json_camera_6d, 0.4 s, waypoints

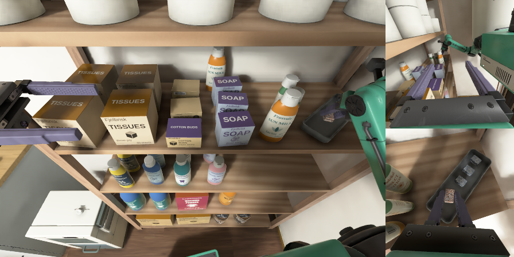R 421 -45 510, 20 11 97, 94 26 -23, 26. L -169 -29 252, 99 -2 11, 8 80 -60, 80. Camera 735, 0 -66 -75
{"right": {"position": [0.421, -0.045, 0.510], "rotation": [0.274, -0.960, 0.055, 0.940, 0.255, -0.226], "gripper": 0.026}, "left": {"position": [-0.169, -0.029, 0.252], "rotation": [0.076, -0.602, -0.795, 0.079, 0.799, -0.597], "gripper": 0.080}}

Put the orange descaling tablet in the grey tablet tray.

{"right": {"position": [0.422, -0.028, 0.529], "rotation": [0.275, -0.960, 0.054, 0.940, 0.256, -0.227], "gripper": 0.022}, "left": {"position": [-0.169, -0.029, 0.253], "rotation": [0.076, -0.601, -0.796, 0.079, 0.799, -0.596], "gripper": 0.080}}
